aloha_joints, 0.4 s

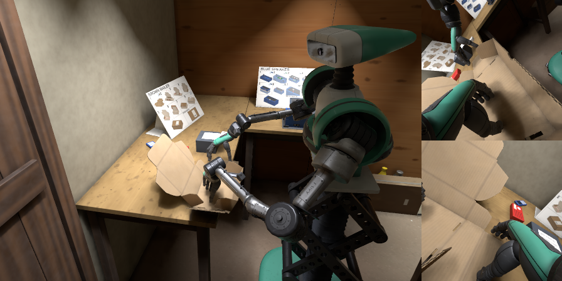R joints 15 52 -30 114 33 -58 44, 470 -209 837, 0 17 -99, 100 2 0, 87, tips 15 -5 125, 21 98 126, 4 98 126, -12 98 122, -27 98 106. L joints 37 34 -50 99 62 -63 -47, 457 48 821, 19 6 -98, -7 100 5, 54, tips 15 -12 125, 21 -80 125, 4 -82 125, -12 -82 122, -27 -85 109. Torso joints 292. Base. Camera 263 979 1572, 18 -87 -46, -98 -20 -1
[0.648, 0.589, -0.879, 1.725, 1.080, -1.099, -0.822, 0.57, 0.015, -0.012, 0.125, 0.021, -0.080, 0.125, 0.004, -0.082, 0.125, -0.012, -0.082, 0.122, -0.027, -0.085, 0.109, 0.270, 0.907, -0.532, 1.996, 0.572, -1.011, 0.776, 0.91, 0.015, -0.005, 0.125, 0.021, 0.098, 0.126, 0.004, 0.098, 0.126, -0.012, 0.098, 0.122, -0.027, 0.098, 0.106, 0.292, 0.000, 0.000, 0.000]

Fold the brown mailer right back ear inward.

[0.650, 0.581, -0.893, 1.710, 1.060, -1.103, -0.817, 0.62, 0.015, -0.012, 0.124, 0.023, -0.090, 0.126, 0.004, -0.082, 0.125, -0.012, -0.082, 0.122, -0.027, -0.085, 0.109, 0.450, 0.768, -0.587, 1.786, 0.604, -1.034, 0.665, 0.91, 0.015, -0.005, 0.125, 0.021, 0.098, 0.125, 0.004, 0.097, 0.126, -0.012, 0.098, 0.122, -0.027, 0.098, 0.106, 0.292, 0.000, 0.000, 0.000]
